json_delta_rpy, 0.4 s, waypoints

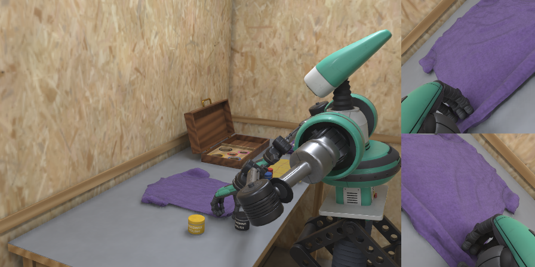R 388 -125 16, -1 -1 -100, 98 21 -1, 18, tips 15 35 123, 21 66 125, 4 69 125, -12 65 122, -28 68 109. L 386 140 16, -1 0 -100, -98 20 1, 36, tips 15 -21 124, 21 -72 126, 4 -73 125, -12 -73 121, -28 -74 109. Base. Camera -141 1411 690, 44 -86 -26, -89 -46 2

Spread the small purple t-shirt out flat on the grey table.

{"right": {"position": {"x": 0.6, "y": 0.1, "z": 2.7}, "rotation": {"roll": 0.0, "pitch": 0.1, "yaw": 0.0}, "grip": 0.24, "thumb": {"thumb_x": -0.4, "thumb_y": -6.0, "thumb_z": 1.3}, "index": {"index_x": 0.0, "index_y": 2.1, "index_z": 1.1}, "middle": {"middle_x": 0.0, "middle_y": -0.3, "middle_z": 0.2}, "little": {"little_x": 0.0, "little_y": -0.7, "little_z": 0.0}}, "left": {"position": {"x": -0.3, "y": 0.8, "z": 0.2}, "rotation": {"roll": 0.1, "pitch": 0.4, "yaw": 0.0}, "thumb": {"thumb_x": 0.0, "thumb_y": 1.0, "thumb_z": 0.0}, "index": {"index_x": 1.0, "index_y": 0.8, "index_z": 0.1}, "middle": {"middle_x": -0.8, "middle_y": -0.2, "middle_z": -0.1}, "ring": {"ring_x": 0.0, "ring_y": -1.0, "ring_z": 0.0}, "little": {"little_x": 1.0, "little_y": -2.0, "little_z": 0.0}}, "base": {"forward": 0.1, "left": 0.1, "turn_left": 0.0}}
